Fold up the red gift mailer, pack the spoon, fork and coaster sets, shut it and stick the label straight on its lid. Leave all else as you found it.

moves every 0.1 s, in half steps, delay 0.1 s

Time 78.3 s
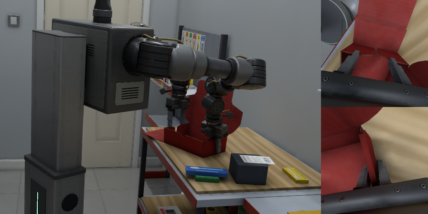C514 R573646669519597518569500428017e586553609 L531631706500600500571499570070e480536727

hold
hold
hold
R500502500501500498497
R500502500509500491500
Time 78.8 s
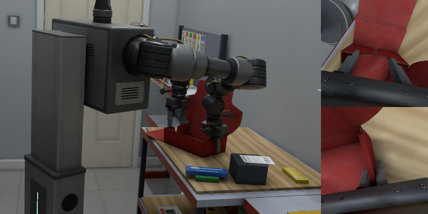C514 R574646669519597518570500428009e586553608 L531631706500600500571500570070e480536727

R500502500517500482500
R498502499524500476504
R496506498524500476500
R496514500517498483500
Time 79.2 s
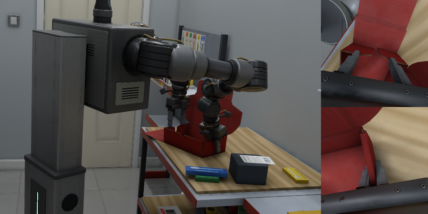C514 R574646669530591529569500427010e587554607 L531631706500600500571500570070e480536727

R494524499
R494532499
R495540497
R495540497
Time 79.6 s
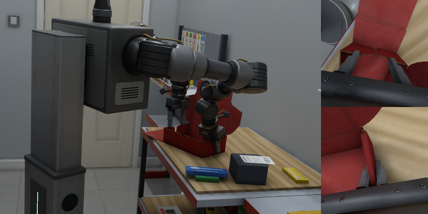C514 R574646669533589531569500427010e587556606 L530631706500600501571499570070e480536727

hold
hold
hold
hold
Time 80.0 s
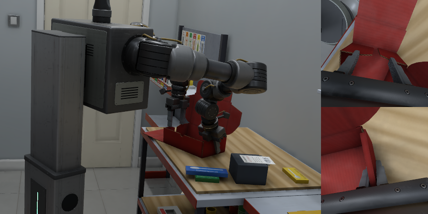C514 R574647669531590530569500427010e587556606 L530631706500600500571499570069e480536727

R497520501 L504506497
R497510501 L508508493
R497506501 L510508489
L509506491
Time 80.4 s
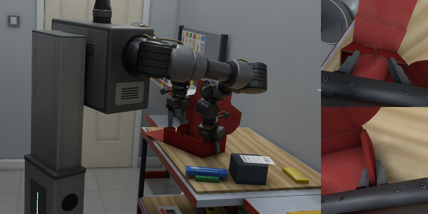C514 R574646669531590529569500427010e587556606 L531631705500600501571499570069e480536727

L504488495
L497472505500500500491
L479472521
L461486537499506502480
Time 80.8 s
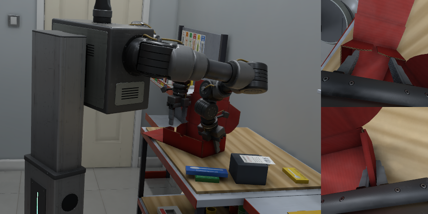C514 R574646669532589532570500428010e587556605 L531628705501600501571499570065e481535726

L449496547499530502500
L449500549498554499490
L451504548500570500500e453476533
L451510548499576502490
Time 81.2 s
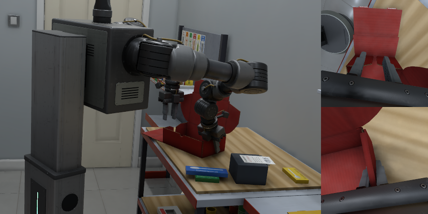C514 R573646669532589532570500428009e587556605 L521627714501600500586499551040e472532734

L454516547499578502500
L456526548500578500490
L460534548500576500500
L465540546500576500490
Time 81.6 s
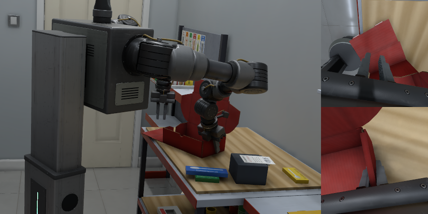C514 R573646669532589532570500428009e587556605 L512631723500600500600500499020e463529740

L471544544500576500500
L472548542500578500490e477528516
L472550542500578500500e475532517
L472546540500572500500e473540516
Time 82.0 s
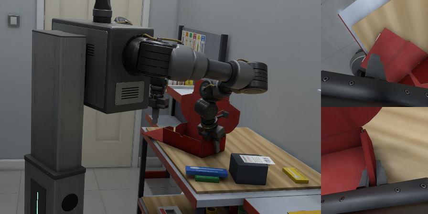C514 R573646669532589532570500428009e587556605 L506640732500600500586500448000e458533743

L481532526500548500500e479530512
hold
hold
L503500499
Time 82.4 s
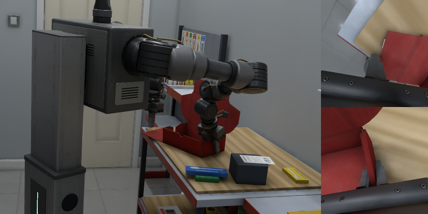C514 R573646669532589532570500429009e587556605 L502645736500600500568500427000e454538745

hold
hold
hold
L502500501
L504502502
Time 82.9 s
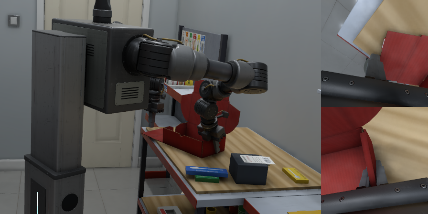C514 R573646669532589532570500428009e587556605 L503645736500600500568500427000e454538745

hold
hold
hold
L495518496
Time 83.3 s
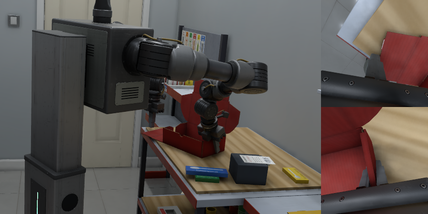C514 R573646669532589532570500428009e587556605 L503645737500600500568500427000e455539745

L493534492500498500500
L497532492
L505512494500498500500
L508506493
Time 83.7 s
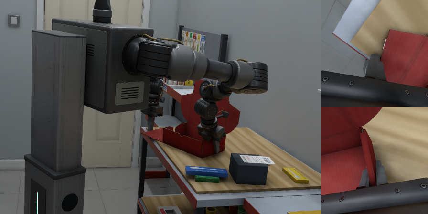C514 R573646669532589532570500428009e587556605 L502649735500600500569500428000e455542745

L509504491
L509500491
L507492494
L506482496493500492500
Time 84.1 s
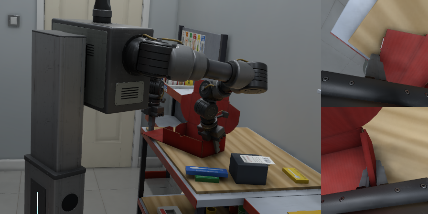C514 R573646669532589531570500429009e587556605 L503649735500600500569500428000e456542745

L508476493486500482500
L510472489478500472500
L513470486473500463500
L519470482468498459500
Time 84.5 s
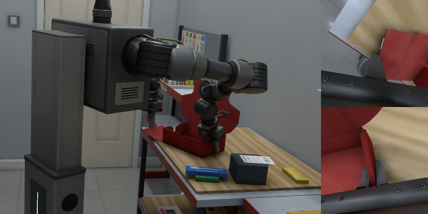C514 R573646669532589532570500428009e587556605 L503644734513599490569484429000e447541748

L524472478468498459500
L528478473474498466500
L535478468479498470500
L537468462476496467500
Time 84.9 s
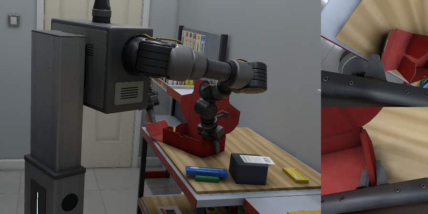C514 R573646669533589531570500428009e587556605 L507639730536589473562455436000e429545753

L537450462471494458512e436528505
L537444462474488452500
L541450460480482453540
L544474457488484468540
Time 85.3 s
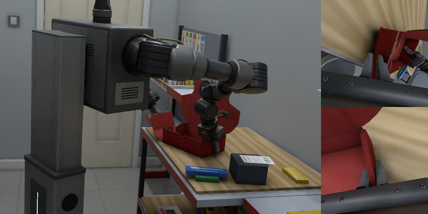C514 R573646669533589532570500428009e587556605 L514630723561570463549430449018e418550754

L544496459496490485540
L531506472502496496540
L515508487502498501530
L503504499500500500500
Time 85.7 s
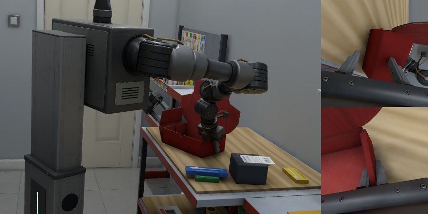C514 R573646669532589531570500428009e587556605 L521628716570562465545424454075e417557753

hold
hold
L506500496
L527504475501500503500
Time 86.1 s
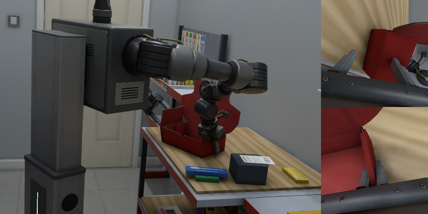C514 R573646669532589531570500428009e587556605 L521629716570562465545423454084e417557753

L547506451505500504490
L554502446508500506500e577496492
L549498452511500510477
L536502466515500516500
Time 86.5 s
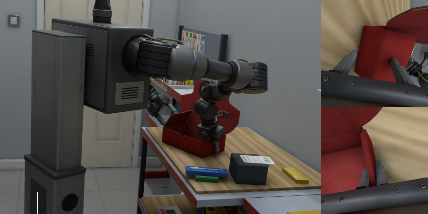C514 R573646669532589532570500428009e587556605 L529629708568565467547426451072e427558752

L522512477520500523484
L511518490529500529500
L503522499535500534494
L500528500535500534500
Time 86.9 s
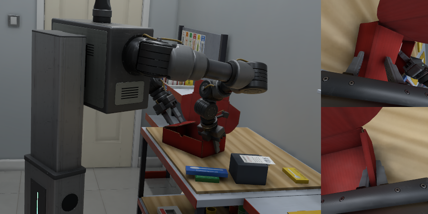C514 R573646669532589531570500428009e587556605 L533631704557579479557443441045e442551750

L500536500535500534494e608458453
L499540502534500536500
L499544506536500537500
L502546514536500537500
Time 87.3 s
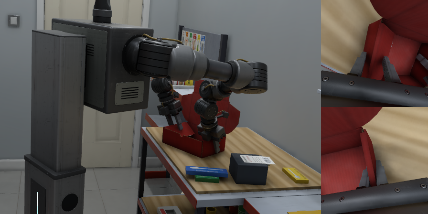C514 R573646669532589531570500428009e587556605 L533637704537593499567473431039e463543741

L507548519535500534497
L510540520525500523500
L510530516511500510494
L502516514
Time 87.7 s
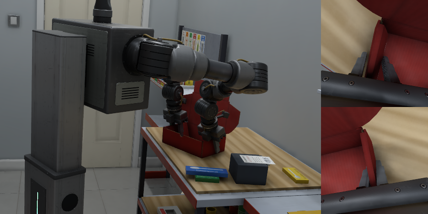C514 R573646669532589532570501428009e587556606 L534645706519597518569500428032e481544727

L493506515500500500485
L491500515
L490496517501500503490
L491496514503500504490
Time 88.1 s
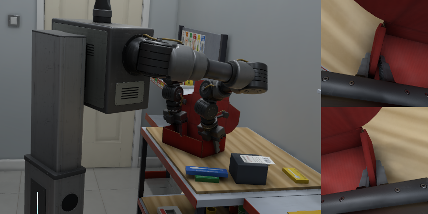C514 R573646669532589532570500428009e587556605 L534646708520597517569498428019e480544727

L495498511504500502491
L497500507502500501493
hold
hold
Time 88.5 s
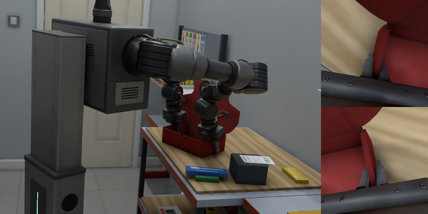C514 R573646669532589532570500428009e587556605 L533645709519597518569500428009e480544727

L500500504503500499500
L500502504510500489497
L500504504518500480504
L500506504524500476500
